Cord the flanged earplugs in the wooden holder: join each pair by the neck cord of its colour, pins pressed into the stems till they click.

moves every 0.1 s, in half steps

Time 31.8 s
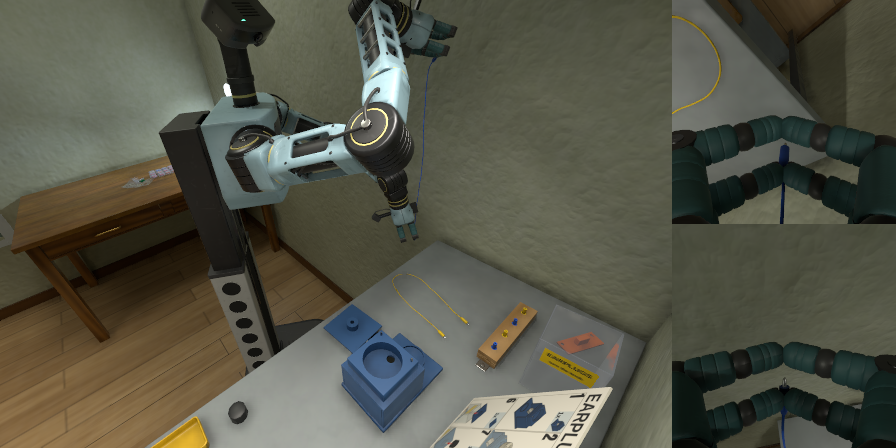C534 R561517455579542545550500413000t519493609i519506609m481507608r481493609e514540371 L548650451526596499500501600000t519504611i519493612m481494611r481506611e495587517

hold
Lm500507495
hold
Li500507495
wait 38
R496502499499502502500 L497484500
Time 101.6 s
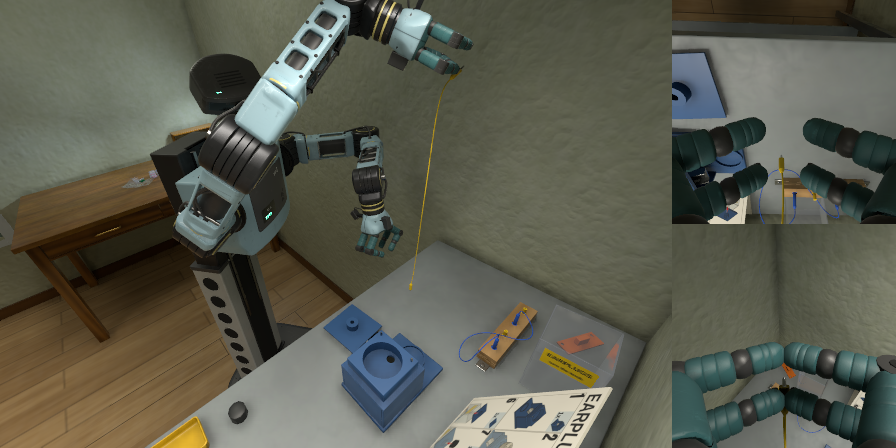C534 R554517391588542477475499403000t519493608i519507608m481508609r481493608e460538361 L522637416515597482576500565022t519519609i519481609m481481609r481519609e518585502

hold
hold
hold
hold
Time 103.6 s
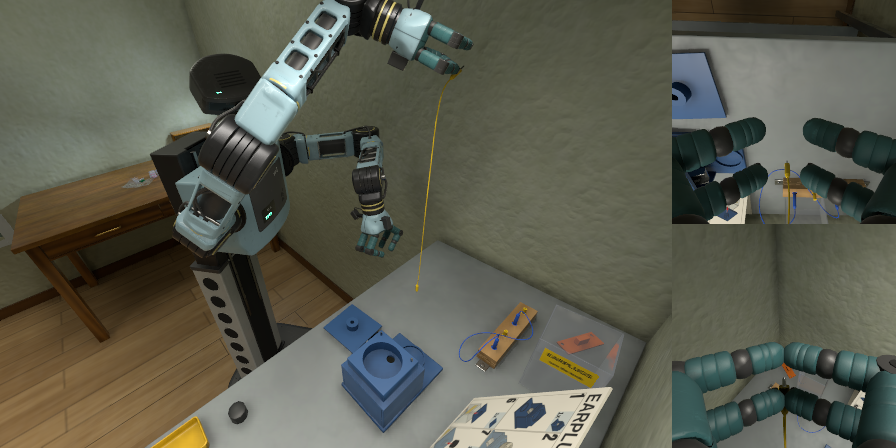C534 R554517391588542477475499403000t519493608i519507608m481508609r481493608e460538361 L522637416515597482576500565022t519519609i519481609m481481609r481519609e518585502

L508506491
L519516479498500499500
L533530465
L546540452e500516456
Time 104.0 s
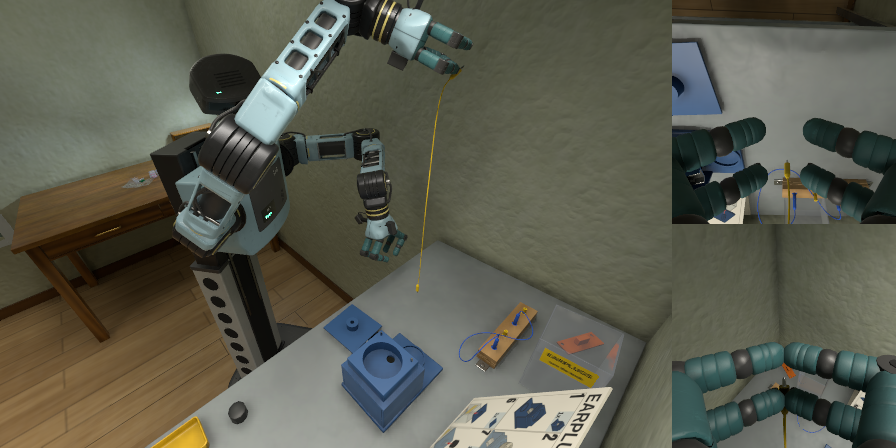C534 R553517391588542477475499403000t519493608i519507608m481508609r481493608e460538361 L525640412515597481576501565022t519519609i519481609m481481609r481519609e518586500

L554546443497500497500e496518448
L556546440
L551540443
L546532450
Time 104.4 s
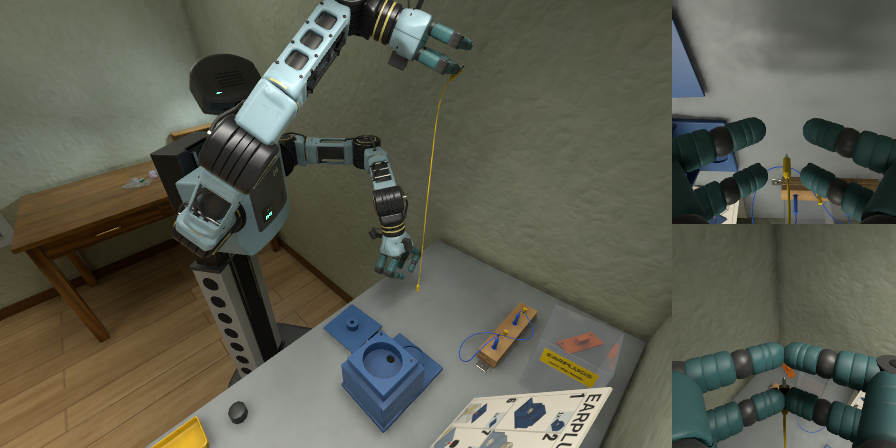C534 R554517391588542477475499403000t519493608i519507608m481508609r481493608e460538361 L534647403515597481576501565022t519519609i519481609m481481609r481519609e517589491

L535524459497500497500
L528516469
hold
L508502491
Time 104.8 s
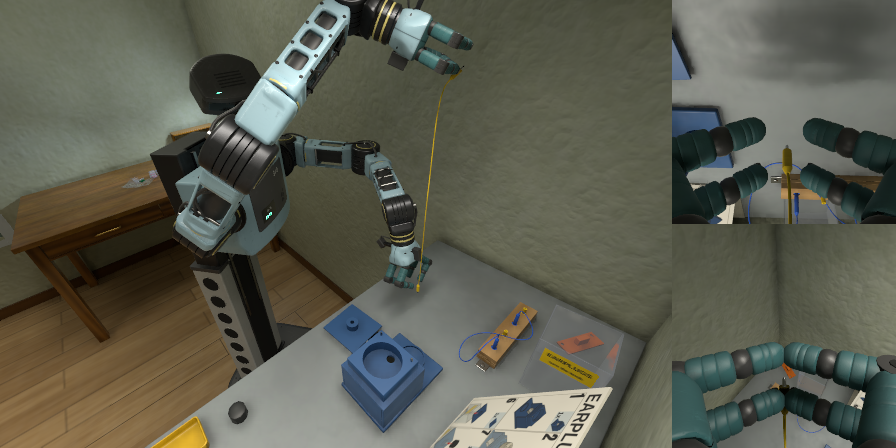C534 R553517391588542477475499403000t519493608i519507608m481508609r481493608e460538361 L539650398516597480576501565022t519519609i519481609m481481609r481519609e516592484

hold
hold
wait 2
L502500501
L504500501t500495500i500505500m500505500r500495500
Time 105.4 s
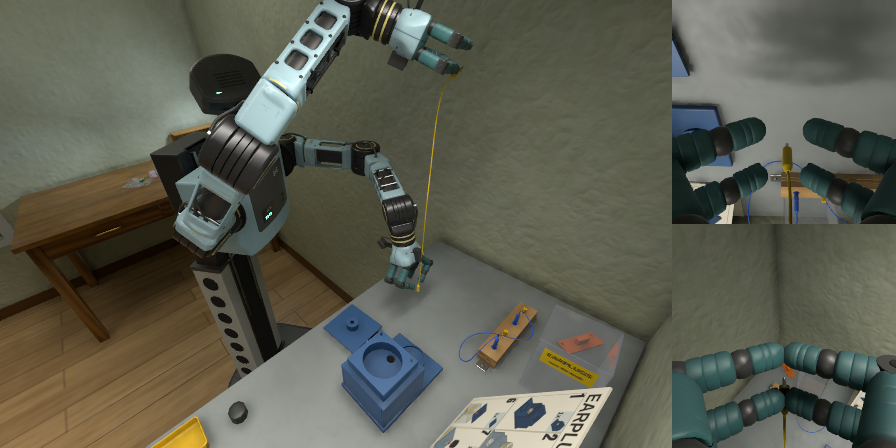C534 R553517391588542477475499403000t519493608i519507608m481508609r481493608e460538361 L539650398516597480576501565022t519519609i519481609m481481609r481519609e515592484

hold
Lt500495500i500505500r500495500
Lt500495500i500505500m500505500r500495500
Lt500495500i500505500m500505500r500495500
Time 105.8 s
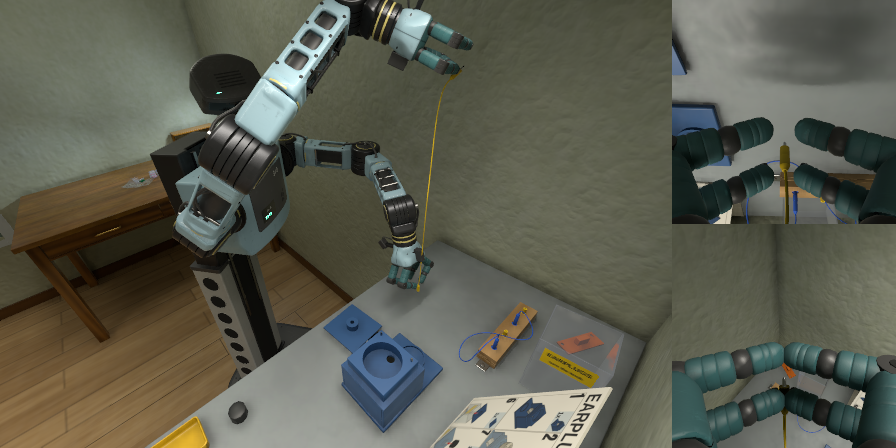C534 R553517391588542477475499403000t519493608i519507608m481508609r481493608e460538361 L540650397516597480576501565011t519513609i519486609m481486609r481514609e515592484

Lt500495500i500505500r500495500
Lt500495500i500505500m500505500r500495500
Lt500495500i500505500m500505500r500495500
Lt500495500i500505500m500505500r500495500
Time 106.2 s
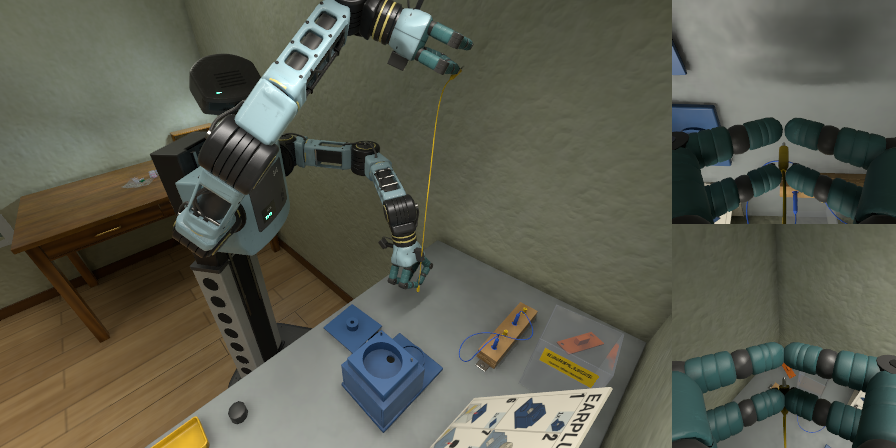C534 R553517391588542477475499403000t519493608i519507608m481508609r481493608e460538361 L540650397516597480576501565000t519507609i519492609m481492609r481509609e515592484

Lt500495500i500505500m500505500r500495500
Lt500495500i500505500m500505500r500495500
Lt500495499i500506499m500505499r500494499
Li500507498m500501499r500499499
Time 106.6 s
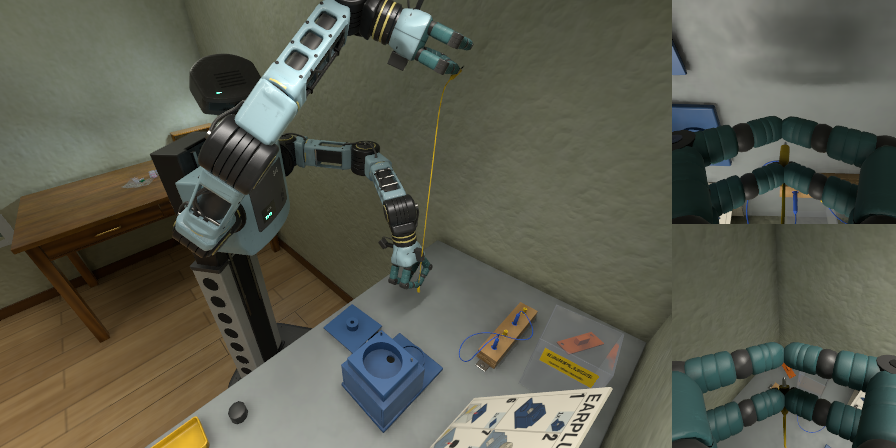C534 R553517391588542477475499403000t519493608i519507608m481508609r481493608e460538361 L540650397516597480576501565000t519505611i519493612m481494611r481506611e515592484

Lt500497497i500505496m500504497r500495496
Lt500495496i500507494m500507495r500493495
Lr500493495
Lt500495496
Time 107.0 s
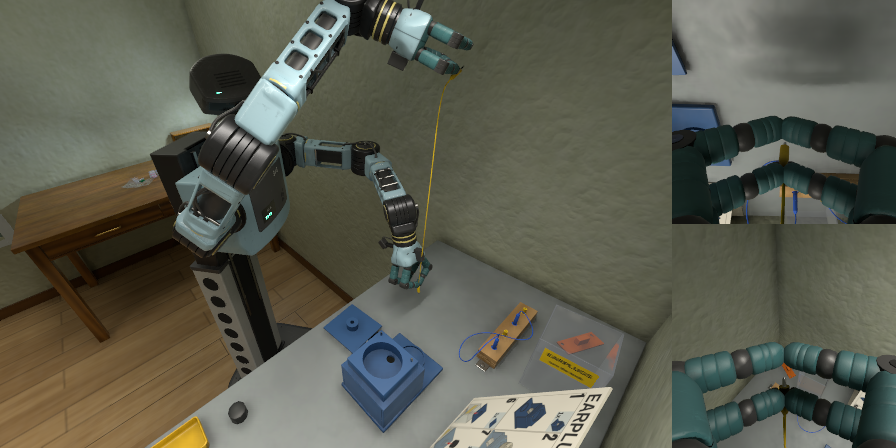C534 R553517391588542477475499403000t519493608i519507608m481508609r481493608e460538361 L540650398516597480576501565000t519504611i519493611m481494610r481506611e515592484

hold
hold
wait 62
R496502499502504501500 L499486502
R494508498502508504500 L499468502
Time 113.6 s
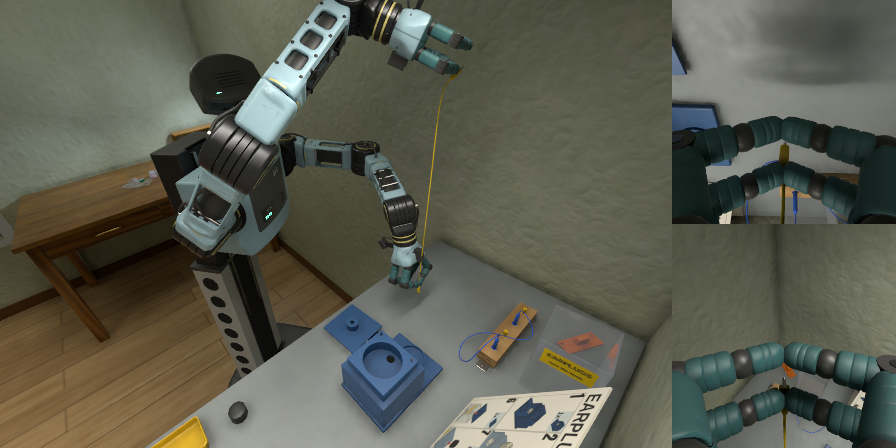C534 R553517391588542477475499403000t519493608i519507608m481508609r481493608e460538361 L540650397516597480576501565000t519504610i519493611m481494611r481506611e515592484

R489516494502516507500 L499446502500498500500
R488524493504522508500 L498426506500494500500
R485532490504530511500 L502410517500482503500
R483538486506536515500 L506404533502470504500e503452513
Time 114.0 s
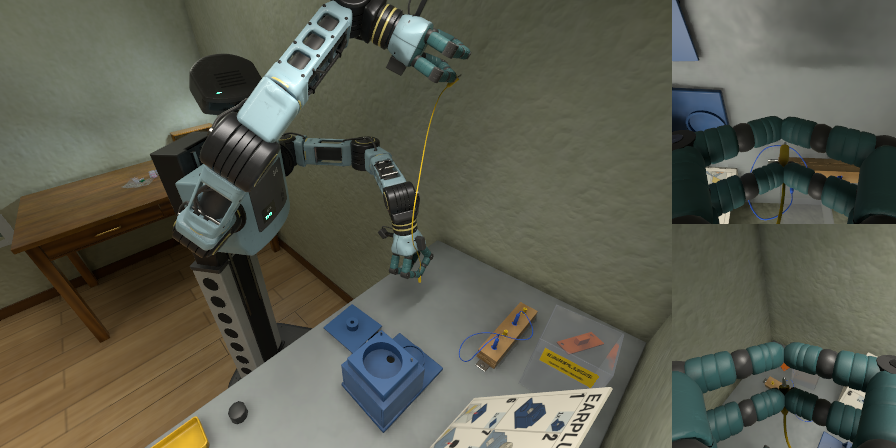C534 R552520389583546469465500406000t519493608i519507608m481508609r481493608e460538363 L540640398517597480573501568000t519504610i519493611m481494611r481506611e516587484

R480540484507540516500 L514408547502460507500e502450522
R479544485507542516500 L518420558504454508500
R477544484509542515500 L519432562504452508500
R477544484509542515500 L520442565504452508500
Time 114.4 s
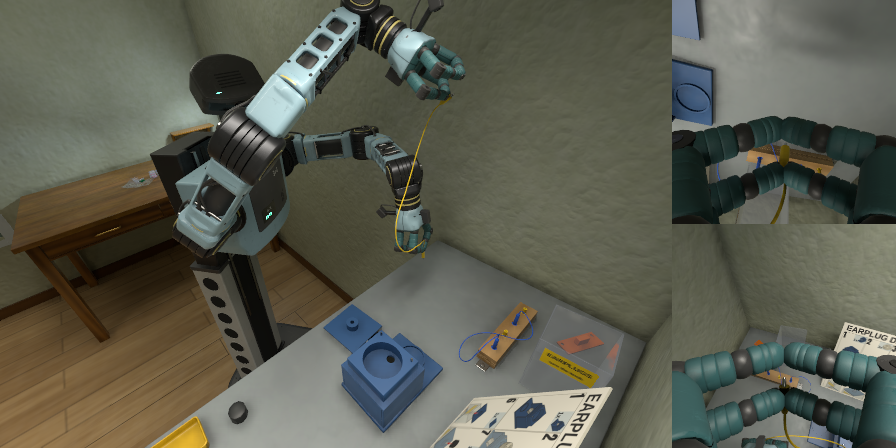C534 R549528386570555454445500417000t519493608i519507608m481508609r481493608e462537367 L543626406517597485556503583000t519504610i519493611m481494610r481506611e516580489

R477544481511542514500 L521448563504452508500
R477544484511542514500 L519452562504452508500
R475546483513542513500e510500529 L521452560504452508500
R477546484513542513500e506496528 L519454559504452508500
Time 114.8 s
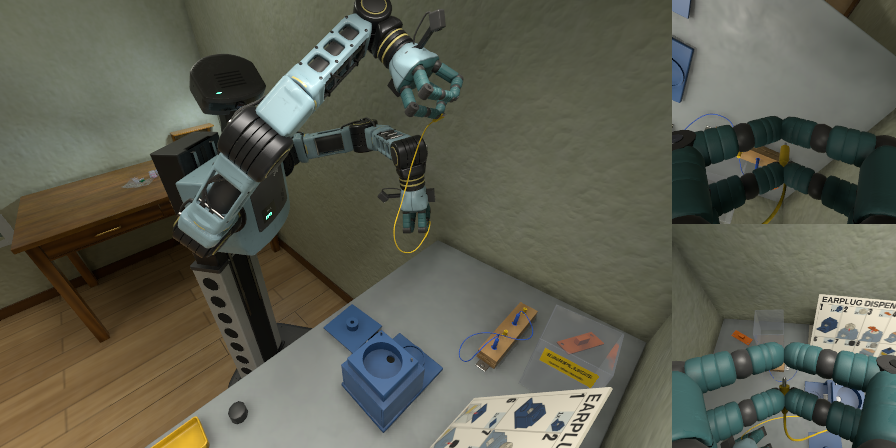C534 R545535383553563443427500431000t519493608i519507608m481508609r481493608e464538371 L546618416516598491532504595000t519504610i519493611m481494610r481506611e516577494

R475544483514542511500e504496527 L522452559504452508500
R474544484515542510500e506498525 L522452559504452508500
R474544481515542510500e505500522 L522450562504452508500
R474544481517542508500e508502519 L522450562504452508500
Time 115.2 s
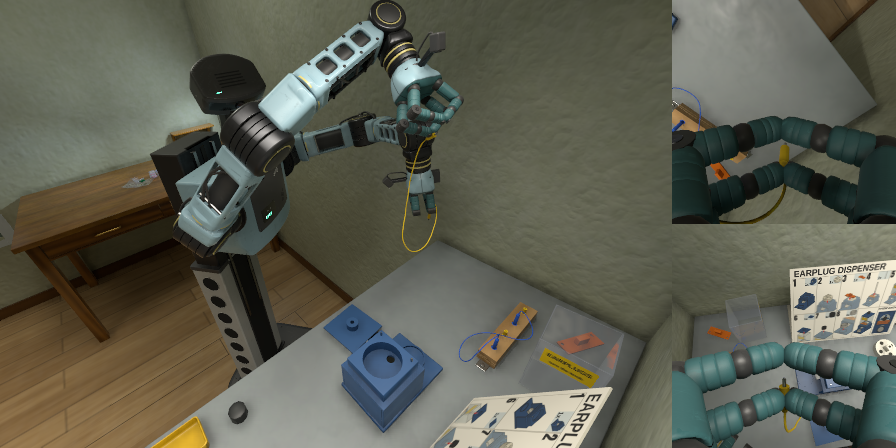C534 R541543380536570438413500450000t519493608i519507608m481508609r481493608e464537375 L550611426513599496505503600000t519504610i519493611m481494610r481506611e516573498

R473544483515542507500m500498499r500502499e509504515 L524448566504454508500
R474544484516542505500e510506510 L528444571504454508500
R473544486516542505500e507504511 L532438582502458507500
R473544486517542504500m500498499e504500508 L534434589503462505500e489464530
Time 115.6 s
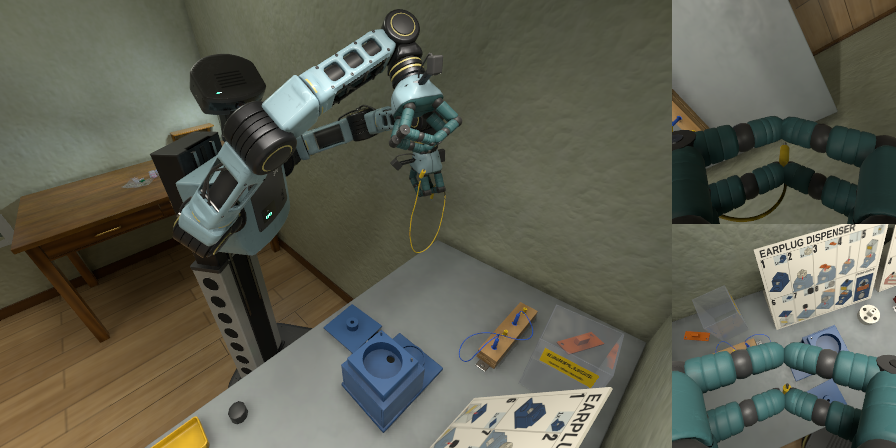C534 R537550377519577439404500472000t519493608i519507608m481507608r481493608e465537376 L555602437509600500480501598000t519504610i519493611m481494610r481506611e515569502

R471544485517542504500e501500506 L532436588502474504500e485460531
R471544485519542502500e500500503 L528442579e486462530
R470546486519542502500e500500497 L521452563e486468524
R472546487519542502500e500502490 L515464548e487472516
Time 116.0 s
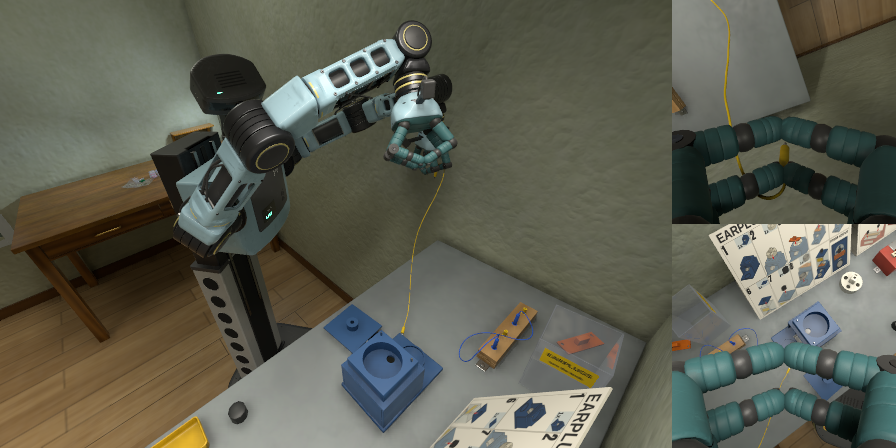C534 R533558375504583444400501495000t519493608i519507608m481507608r481493608e464536376 L560593450507600502469501595000t519504610i519493611m481494610r481506611e513563507

R470546489518542499500e500502484 L509478530e491480508
R469546491518542499500
R467544494518542497500
R467544496518542497500
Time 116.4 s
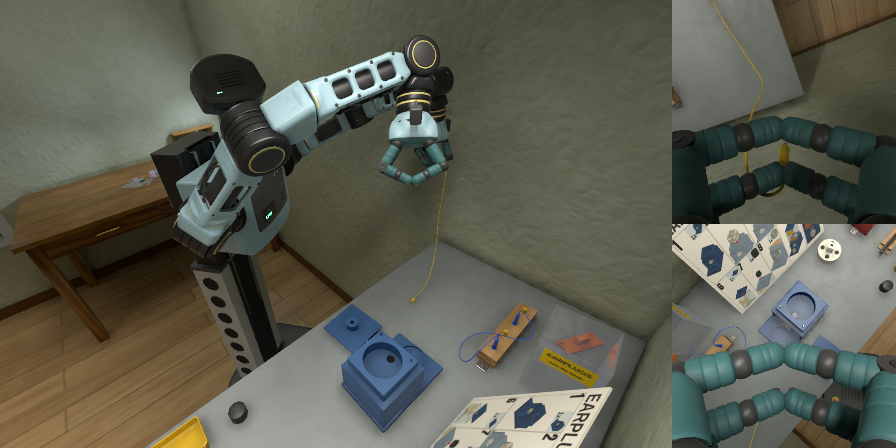C534 R529566373492588453402501518000t519493608i519507608m481507608r481493608e463537372 L561590454507600502469500595000t519504610i519493611m481494610r481506611e512561509

R466544501518540497500
R465544502519540495500
R464542507518542494500
R464540510516542493500
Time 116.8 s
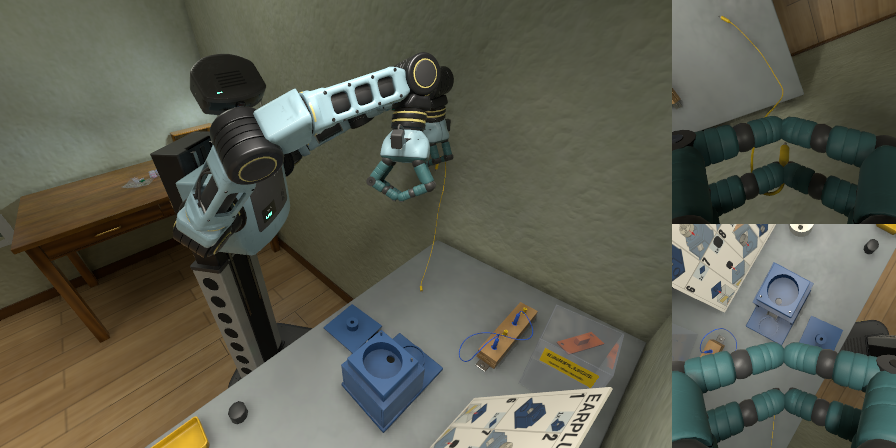C534 R523573374485592464408501540000t519493608i519507608m481507608r481493608e461537366 L561590454507600502469500595000t519504610i519493611m481494610r481506611e512561509

R463540514516542493500
R463538517516542493500
R462538518516542490500
R462536521516542490500e470496468
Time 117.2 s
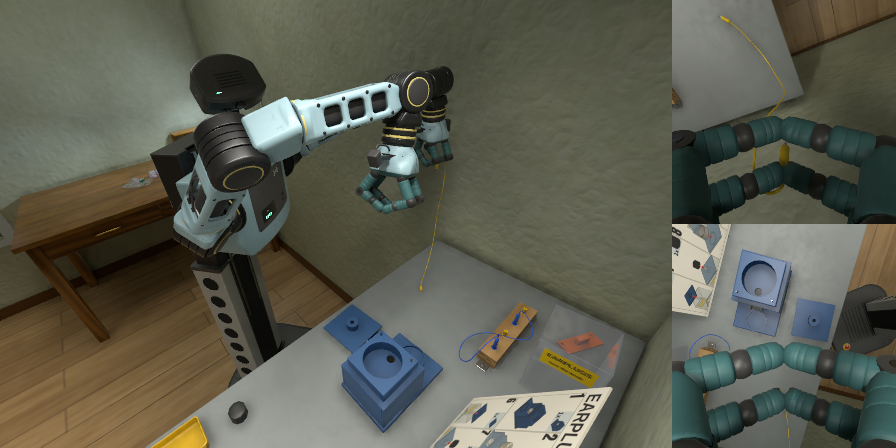C534 R518580377483596476420501560000t519493608i519507608m481507608r481493608e457537359 L561590454507600502469500595000t519504610i519493611m481494610r481506611e512561509

R463536524514542489500
R463534524514540489500
R467530522512536489500
R471526520510532490500e478506470
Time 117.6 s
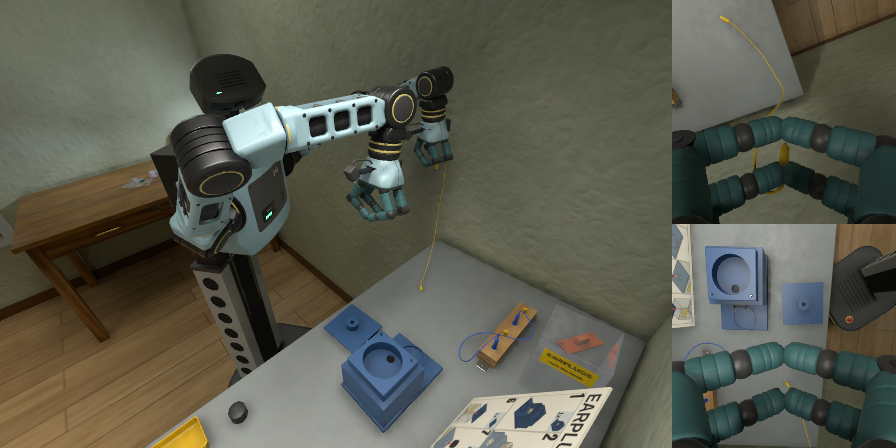C534 R512586380486598487435501576000t519493608i519507608m481507608r481493608e451536354 L561590454507600502469500595000t519504610i519493611m481494610r481506611e512561509

R477520515509526492500e487510472
R483516512505520494500e493514474
hold
R493504505501506498500
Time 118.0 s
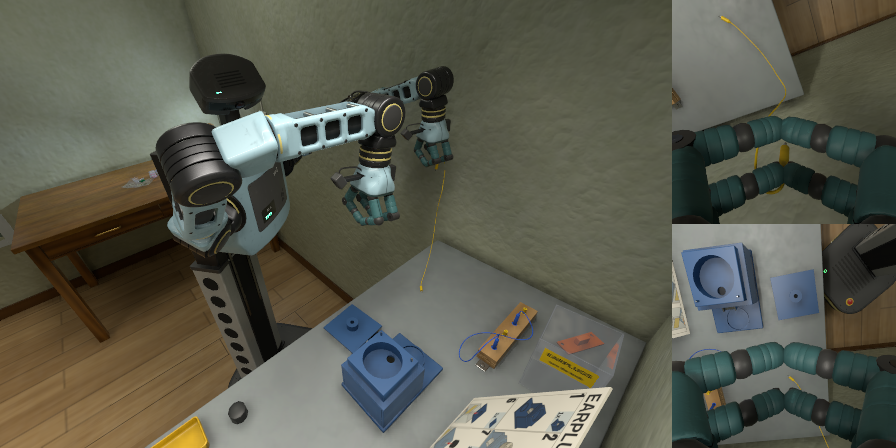C534 R510589382488599491445501584000t519493608i519507608m481507608r481493608e449537350 L561590454507600502469500595000t519504610i519493611m481494610r481506611e512561509

hold
R496500502
hold
hold
hold
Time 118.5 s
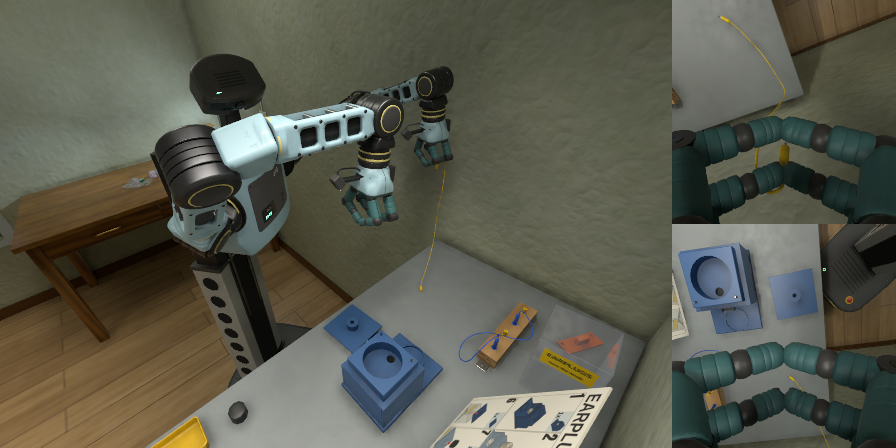C534 R509589383488599492446500584000t519493608i519507608m481507608r481493608e449538350 L561590454507600502469500595000t519504610i519493611m481494610r481506611e512561509

hold
hold
hold
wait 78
R498500496500494500500 L488498496
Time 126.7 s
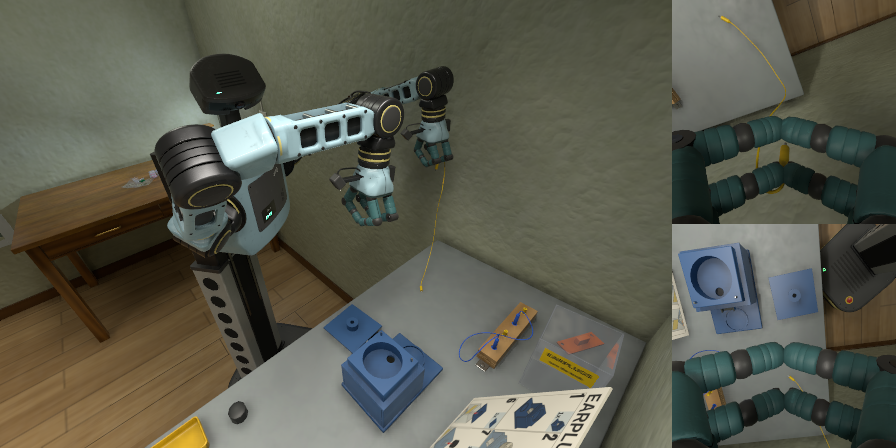C534 R509589383488599492446500584000t519493608i519507608m481507608r481493608e449538350 L561590454507600502469500595000t519504610i519493611m481494611r481506611e512561509

R498502490499488502500t500499500i500501500m500501500r500499500 L476498491
R497504482497482503500t500494501i500505501m500505501r500495501 L461498481
R494506475496474505500t500491501i500508501m500509501r500491501 L447498473
R495510468495466506500i500508501 L432498466500502500500e495490503
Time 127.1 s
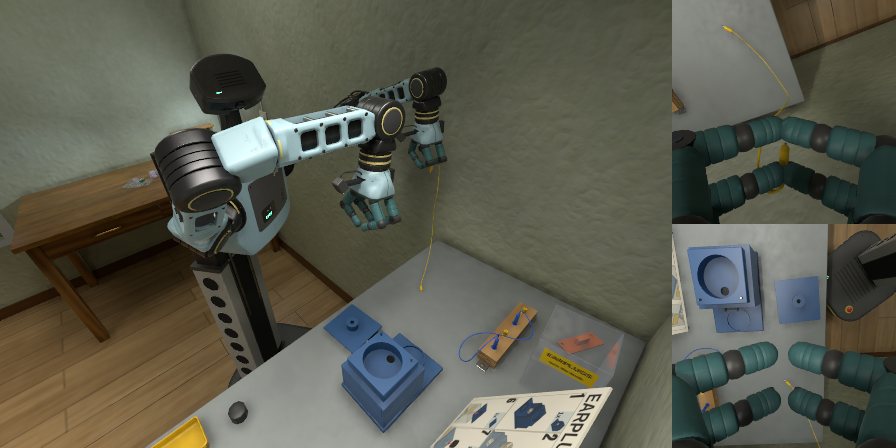C534 R509590380487599490437500578009t519487609i519512609m481512609r481488609e449538348 L555590451507600502469500595000t519504610i519493611m481494611r481506611e512561510

R495512462495458506500t500495500r500494500 L420498459e490480502
R494512457492454507500 L410500456500504500500e490478500
R494512457492452507500 L407500453e491480495
R494512457491452505500 L404500453500506503500e493484489
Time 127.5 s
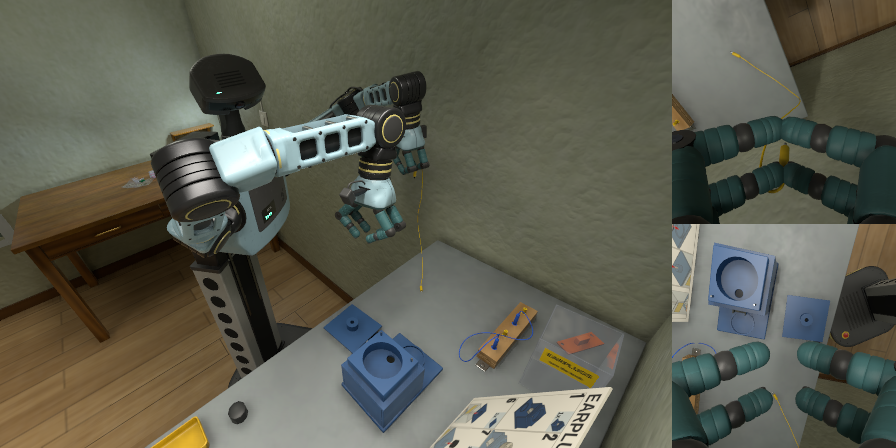C534 R509592373487598483420500559016t519484609i519516609m481516609r481484609e448541346 L542590443508600502471500596000t519504610i519493611m481494611r481506611e510557511

R495512458491452505500 L407500453
R495512458489452504500 L407500453500506503500
R497512459489452504500 L407500453499506502500
R497514459489452504500 L404498453499506502500
